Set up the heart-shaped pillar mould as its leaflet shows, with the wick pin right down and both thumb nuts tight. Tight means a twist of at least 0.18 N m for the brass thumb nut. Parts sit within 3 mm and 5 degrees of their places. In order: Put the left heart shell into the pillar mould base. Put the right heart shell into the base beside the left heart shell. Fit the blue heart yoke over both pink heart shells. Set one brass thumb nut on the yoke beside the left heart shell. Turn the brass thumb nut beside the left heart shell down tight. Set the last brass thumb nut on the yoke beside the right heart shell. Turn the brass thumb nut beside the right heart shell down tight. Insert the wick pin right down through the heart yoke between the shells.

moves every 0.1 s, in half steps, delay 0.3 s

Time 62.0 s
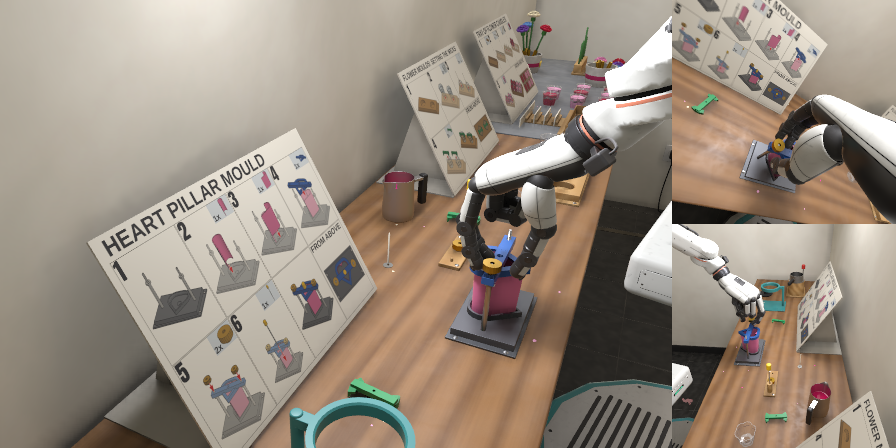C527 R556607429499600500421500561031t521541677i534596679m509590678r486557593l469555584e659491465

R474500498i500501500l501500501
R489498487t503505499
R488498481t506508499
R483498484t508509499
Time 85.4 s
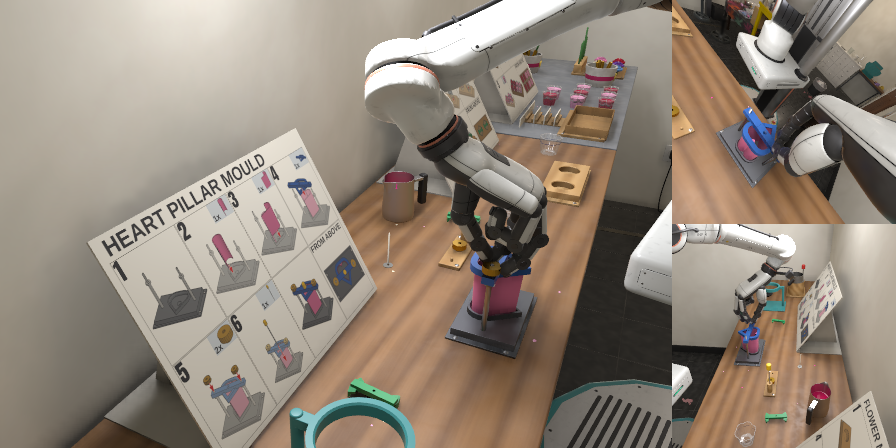C527 R552607430501600502600499496000t533565670i532573675m511588681r485561580l469560572e612516455

Rt493504498i499496498m497480491r500500501l501499501
Rt491492503i500506501m498491495r500497504l501498505
Rt489478506i501513502m499503498r500497509l501497509
Rt489474506i501513502m499507498r500498507l501497509
Rt488472506i501517502m499506497l500499503
Rt492483502i500514501r500500503l500500503
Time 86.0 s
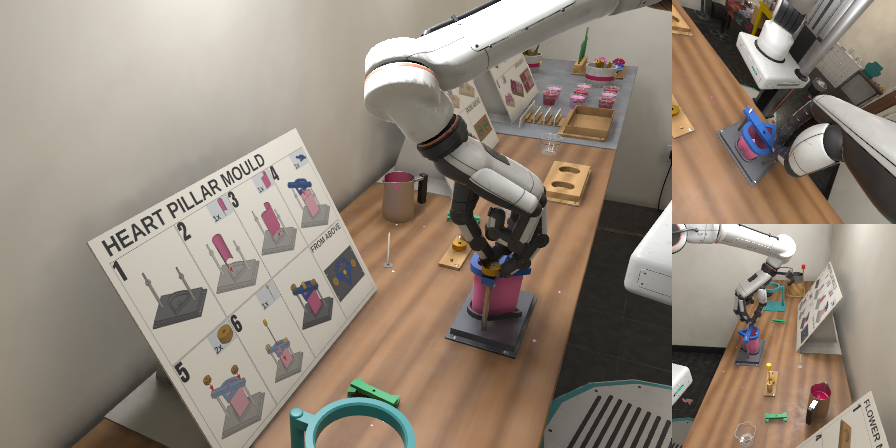C527 R551607429501600502600499496003t532561671i533580676m510591680r486558585l469557577e612516455

Rt498496501m500501500r500500503
Rt501503500i500501500m500499501r500500503
R501494502i500496500r500500503l501500502
R501490502
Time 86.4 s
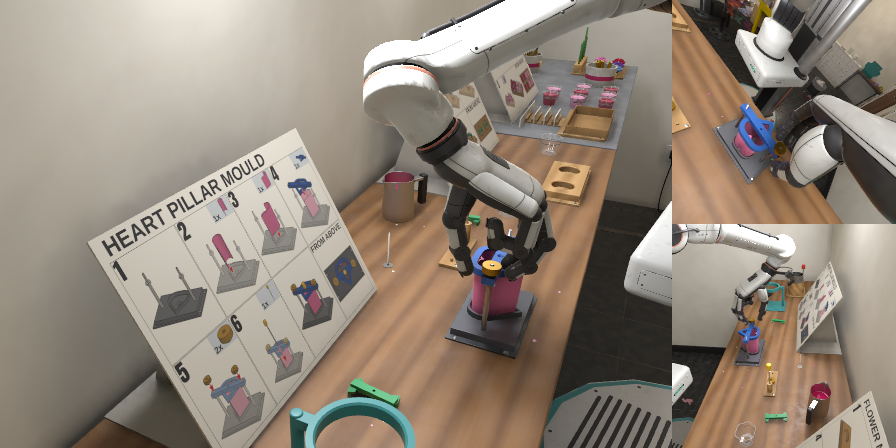C527 R551607427501600501600499496043t519533677i534599678m509596677r486557590l469556583e612516454

R502488500500478500500
R502494499500438500500
R503500497500410500500
R505502497500400500500
